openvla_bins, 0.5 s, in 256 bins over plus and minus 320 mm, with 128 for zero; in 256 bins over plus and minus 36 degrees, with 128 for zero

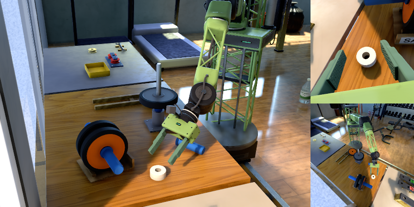R 18 165 1011, -58 75 -33, -74 -30 61, 71. Base. Camera 664, 1 -90 -44

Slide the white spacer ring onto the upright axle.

126 137 131 128 128 128 174 128 128 128
